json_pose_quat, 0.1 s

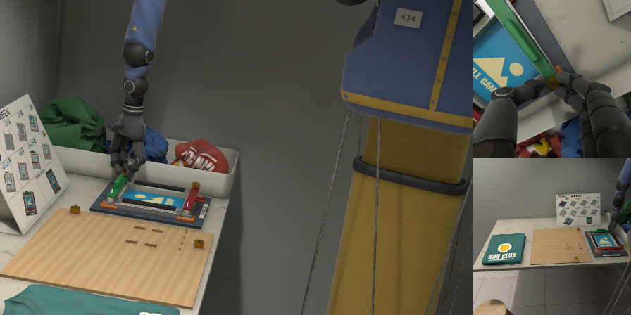R 91 -814 73, 0 0 -100, -34 -94 0, 14, tips 0 -20 176, 15 18 178, -15 14 177. Camera 2032 233 803, -90 -33 -28, -38 91 15
{"arm": {"position": [0.091, -0.814, 0.073], "rotation": [0.000, -0.985, 0.173, 0.002], "gripper": 0.014, "thumb": [0.000, -0.020, 0.176], "index": [0.015, 0.018, 0.178], "middle": [-0.015, 0.014, 0.177]}}

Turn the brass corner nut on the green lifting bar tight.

{"arm": {"position": [0.092, -0.814, 0.073], "rotation": [0.001, -0.936, 0.352, 0.003], "gripper": 0.000, "thumb": [0.000, -0.005, 0.170], "index": [0.015, 0.005, 0.173], "middle": [-0.015, 0.004, 0.173]}}
